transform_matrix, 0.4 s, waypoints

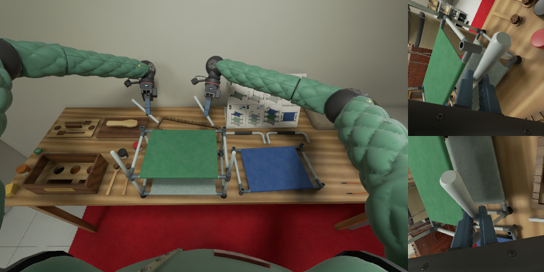R 725 -9 1003, -64 20 -74, 75 -5 -66, 10. L 736 259 998, -84 -8 -53, 51 23 -83, 10. Base. Head 0 50. Camera 140 1 1559, 63 0 -78, 0 -100 0
right matrix: 0.171 0.748 -0.642 0.725 0.978 -0.051 0.201 -0.009 0.118 -0.662 -0.740 1.003; gripper: 0.010
left matrix: -0.191 0.505 -0.842 0.736 0.970 0.229 -0.083 0.259 0.150 -0.832 -0.534 0.998; gripper: 0.010
base: 0.000 0.000 0.000
head: 0.000 0.879

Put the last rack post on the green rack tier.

right matrix: -0.291 0.705 -0.647 0.691 0.810 0.542 0.225 -0.044 0.509 -0.458 -0.729 1.065; gripper: 0.000
left matrix: -0.594 0.202 -0.779 0.697 0.550 0.809 -0.209 0.264 0.588 -0.552 -0.591 1.059; gripper: 0.000
head: -0.002 0.879
